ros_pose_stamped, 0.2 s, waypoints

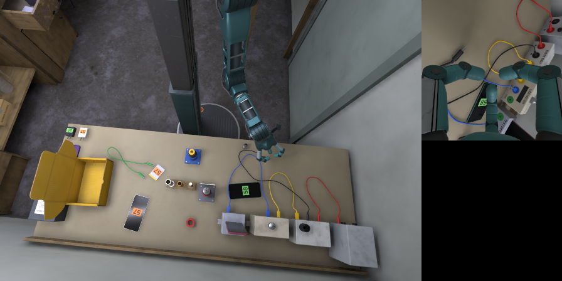R 324 -350 109, 49 -43 -75, 8 -84 54, 25, tips 0 -21 137, 18 11 137, -18 11 137. Base. Camera 37 -593 1072, -1 30 -95, 100 7 1
pose: {position: {x: 0.3236, y: -0.3501, z: 0.1092}, orientation: {x: 0.930, y: 0.110, z: 0.235, w: 0.262}}
gripper: {position: 0.0253}
thumb: {thumb_x: 0.0000, thumb_y: -0.0205, thumb_z: 0.1366}
index: {index_x: 0.0182, index_y: 0.0105, index_z: 0.1368}
middle: {middle_x: -0.0184, middle_y: 0.0106, middle_z: 0.1370}
base: {forward: 0.0000, left: 0.0000, turn_left: 0.000}

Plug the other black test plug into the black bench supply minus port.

pose: {position: {x: 0.3060, y: -0.3311, z: 0.0814}, orientation: {x: 0.940, y: 0.141, z: 0.247, w: 0.188}}
gripper: {position: 0.0255}
thumb: {thumb_x: 0.0000, thumb_y: -0.0212, thumb_z: 0.1372}
index: {index_x: 0.0180, index_y: 0.0108, index_z: 0.1369}
middle: {middle_x: -0.0184, middle_y: 0.0104, middle_z: 0.1371}
base: {forward: -0.0002, left: 0.0000, turn_left: 0.000}
